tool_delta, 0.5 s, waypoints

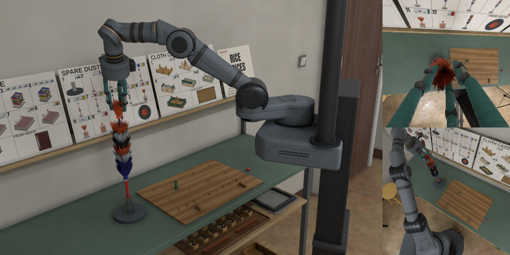R -295 402 1370, -9 94 33, 12 -32 94, 43. Base. Camera 888, -1 35 94, 100 4 0

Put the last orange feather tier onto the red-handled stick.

R500492518503497499512 B500500500
